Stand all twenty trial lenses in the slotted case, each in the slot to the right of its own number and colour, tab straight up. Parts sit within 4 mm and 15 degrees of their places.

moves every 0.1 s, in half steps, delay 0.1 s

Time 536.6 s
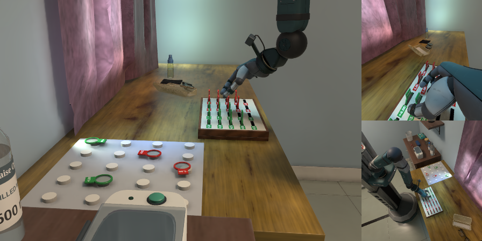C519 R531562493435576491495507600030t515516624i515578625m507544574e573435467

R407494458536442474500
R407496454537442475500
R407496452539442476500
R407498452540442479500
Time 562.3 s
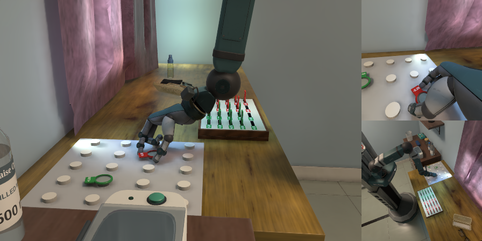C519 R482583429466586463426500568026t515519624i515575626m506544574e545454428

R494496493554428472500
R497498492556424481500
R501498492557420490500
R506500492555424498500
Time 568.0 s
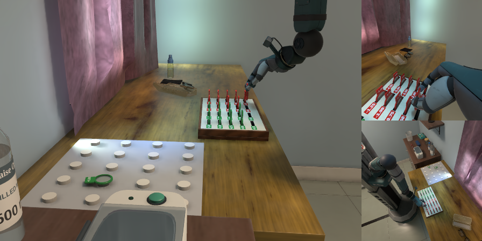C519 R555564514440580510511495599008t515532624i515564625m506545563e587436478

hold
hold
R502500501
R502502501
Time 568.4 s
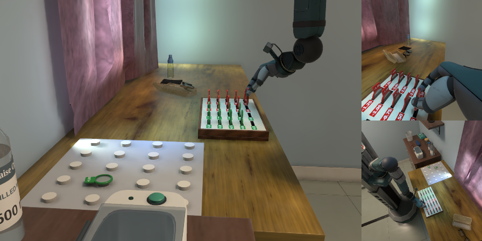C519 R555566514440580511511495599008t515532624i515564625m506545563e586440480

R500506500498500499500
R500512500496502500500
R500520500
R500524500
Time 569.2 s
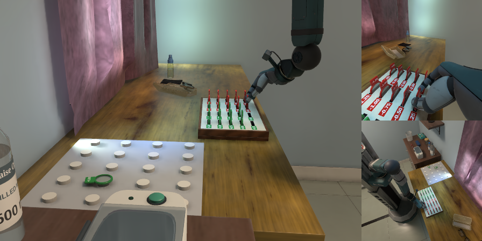C519 R555572514441580509512497599008t515532624i515564625m506545563e585445482

Rt500497500i500503500
Rt500496500i500504500
hold
Rt500496500i500501500m500499503
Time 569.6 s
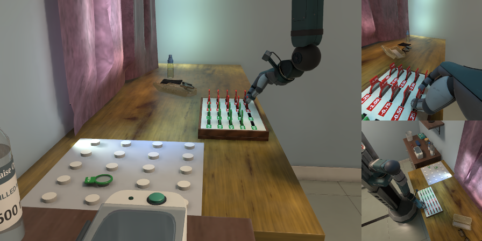C519 R555572514441580510512497599013t515529624i515568625m506545563e585445482

Rm500500506
Rt500497500m500500506
Ri500501500m500500504
Rt501499500m500500502
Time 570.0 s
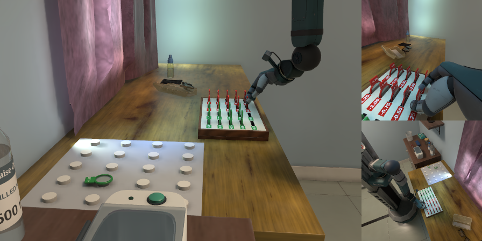C519 R555572514441580510512497599016t514525624i515569625m507544568e585445482

Rm500500502
Rm500500502
Rm500500502
Rm500500502
Rm500500502
R500492500m500500502
R500482500m500500502
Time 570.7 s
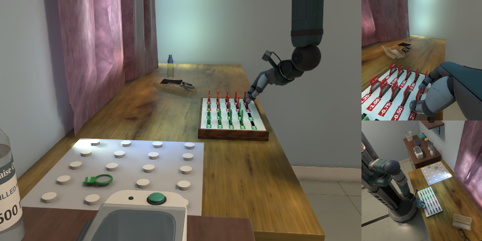C519 R555572514441580510512497599017t515525624i515570625m507544572e585445482

R500470500
R498462495500498500500t500494500i500505500
R477466472498492499500
R452476446496484498500
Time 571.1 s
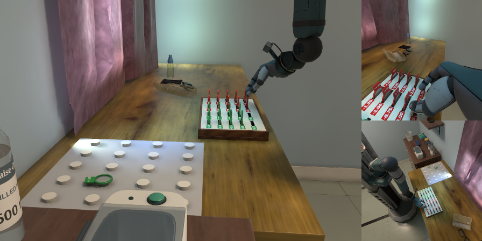C519 R555565513441580509511497599021t515523624i515572625m507544574e586439480

R433486424496478500500
R419494411494474499500
R415498405494472499500
R414500403494470499500
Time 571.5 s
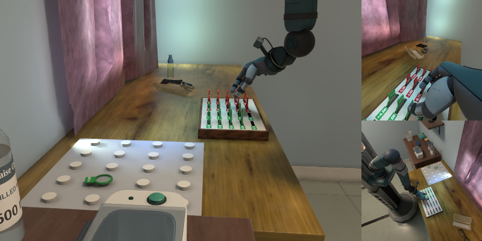C519 R540563496441581495493501600025t515519624i515575625m507544574e578434470

R412500402494470499500
R412500402494470499500
R412500402495472498500
R413500400495472498500
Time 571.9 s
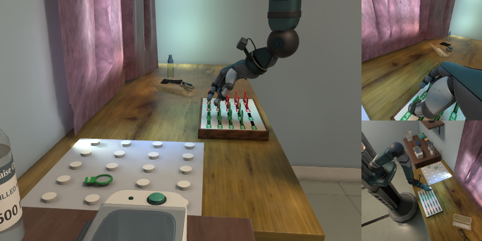C519 R521563475445581480472505596025t515519624i515575625m507544574e567433457

R411500399495472498500
R411500399495474498500
R413498400495476496500
R413498400495476496500
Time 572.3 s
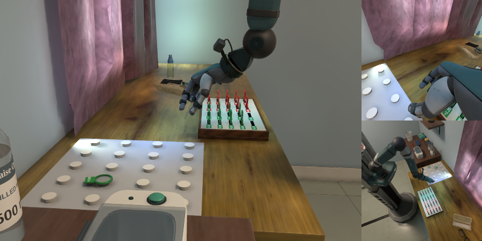C519 R502563453452581466453509588025t515519624i515575625m507544574e559433443

R413500400495478496500
R413500400495478496500
R413498400495480496500
R415498401497482497500
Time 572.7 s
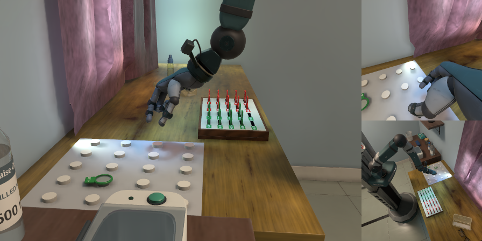C519 R484563432462581456439514578025t515519624i515575625m507544574e554435430

R417500402497482497500
R416504403497484497500
R421518408497486497500
R430534416497488497500
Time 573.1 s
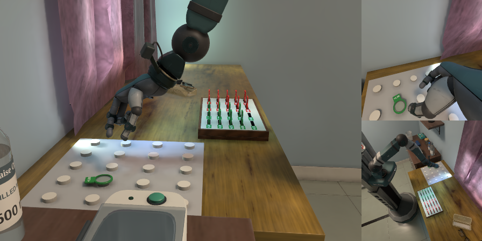C519 R465564410471581450430518569025t515519624i515575625m507544574e549441419

R457544450
R485546485
R500528500
R503510503500500500500
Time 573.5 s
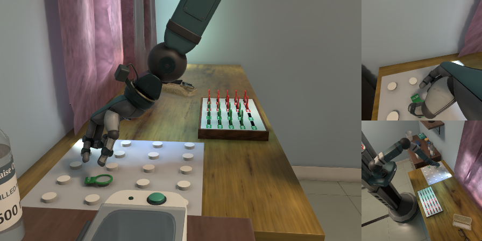C519 R458573401474581448428520566025t515519624i515575625m507544574e544453413

hold
hold
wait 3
R499498502
hold
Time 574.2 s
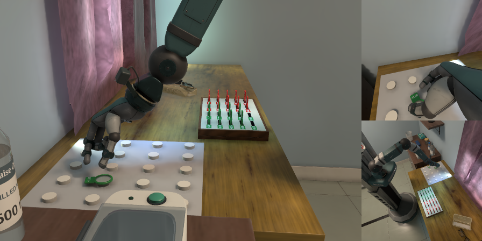C519 R458573402474581448428520566025t515519624i515575625m507544574e544454413

hold
hold
R501520498
R503538497
R503538499
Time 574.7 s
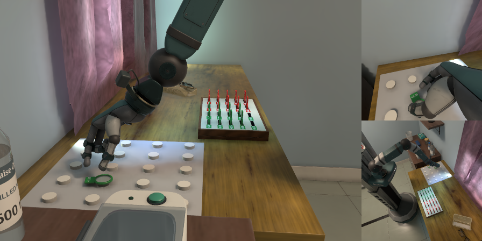C519 R458576401475581448428520566025t515519624i515575625m507544574e543455413

R501528498500500504500
R505518489499496517500
R506510476504490526500
R505504478527468512500
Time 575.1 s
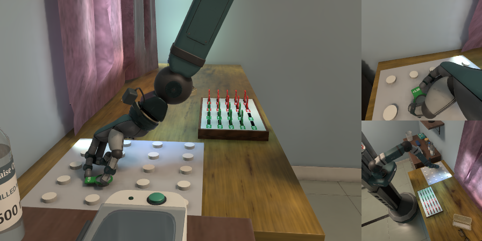C519 R458582399469579448425513565025t515519624i515575625m507544574e542461412

R502500486552446492500
R498496490563432482500
R497494492565424481500
R500496491564420489500
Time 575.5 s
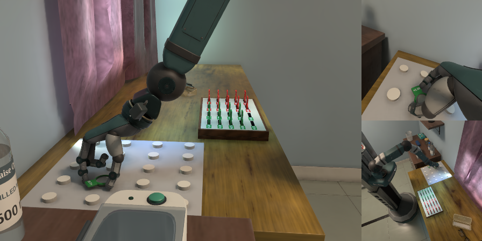C519 R459582397492596473404500529025t515519624i515575625m507544574e542461410

R503498493560418498500
R506500492558418506500
R508500492556420516500
R511502494556424527500
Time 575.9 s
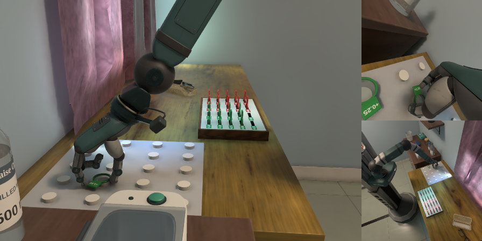C519 R460582398494598516405500468025t515519624i515575625m507544574e542460407

R515504496556430536500
R517506497550444540500
R519506497539458539500
R521506498524478526500
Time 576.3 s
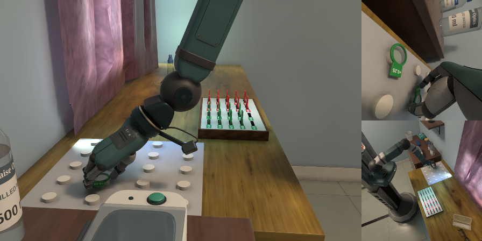C519 R462582397456579542431499428025t515519624i515575625m507544574e543460404

R524504500507492510500t500505500i500495500
R526502505
R524500506500500500500t500501500i500499500
R509500500t500505499i500496499m500500499
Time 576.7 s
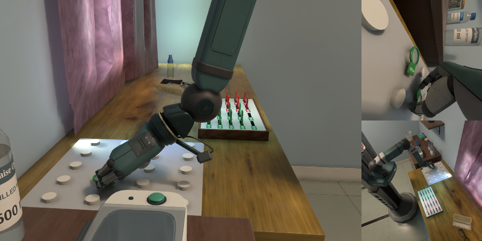C519 R467583398447573543436499423020t515523624i515571625m507544574e543460403

R496500494498500499500t500499500i500501500m500500501
R494500495t500504500i500496500m499500500
Rt500506499i501493499m500500498
Rt500510498i501490498m500500497
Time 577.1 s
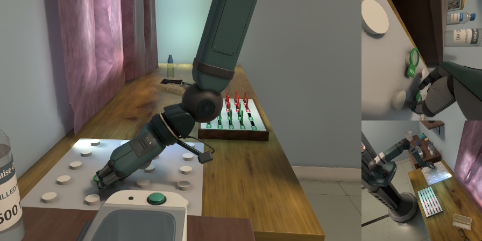C519 R467583397447573543436499423017t515524624i515570625m506544574e543460403

Rt500498500i500502500m500500501
hold
Rt500493501i499507501
Rt500497501i500503501
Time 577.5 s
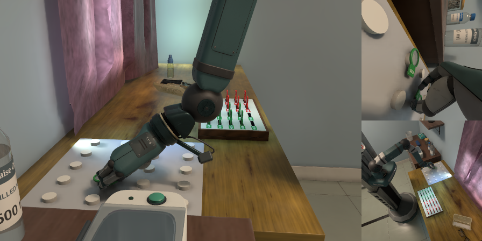C519 R467583397447573543436499423016t515525624i516569625m506544574e543460403

Ri500500501
R497502503499500502500i500499500
R497502503500500504500t500506500i500495500
Ri500494500
R500500500t500506500
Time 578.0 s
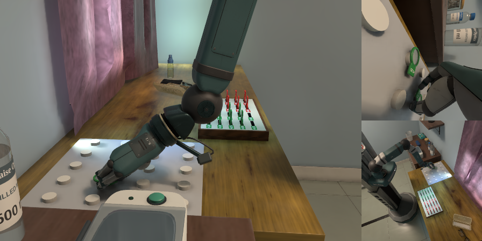C519 R466583397446572543436498423018t515524625i516569625m506544574e543461403

Rt500505500i500494500
Rt500504500i500494500
Rt500500499i500498499
Rt500504498i500495498m500500499
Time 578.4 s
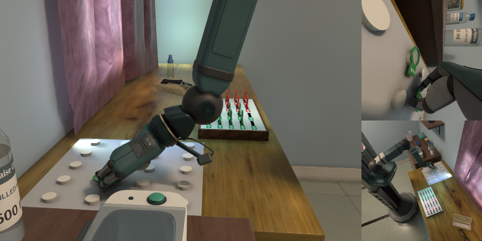C519 R466583397446572543436497423009t515530625i515564626m506544574e543461403

Rt501509497i501491497m500500497
Rt501512497i501490497
Rm500500497
R500494500m500500497
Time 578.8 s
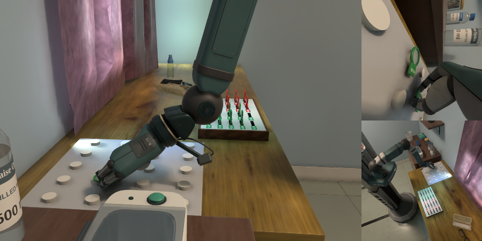C519 R466583397446572543436497423008t515530624i515562625m506544572e543461403

R500484500t501510497m500500497
R503456503498502499500m500500497
R507414510496506500500
R521396527487514499500m500500497
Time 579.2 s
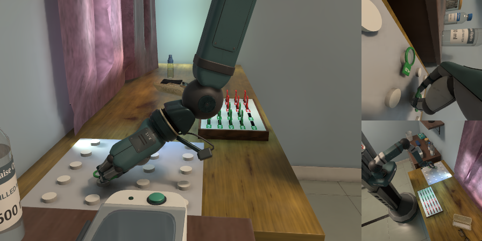C519 R466578397446572543436497424008t515530624i515562625m506544569e544457404

R547410556473528497500
R565436579462540496500
R574458594458548496500m500500497
R580474601454552499500
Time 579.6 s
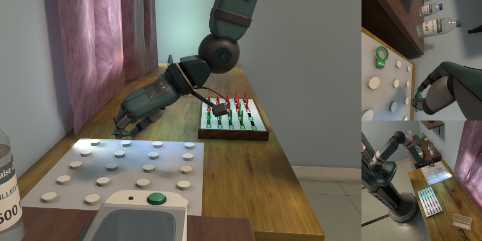C519 R476560408455580538422485439008t515530624i515562625m506544566e551437410

R581484604453556501500
R582492605453556503500t500510498m500501498
R582498605454558506500
R581500602456558506500
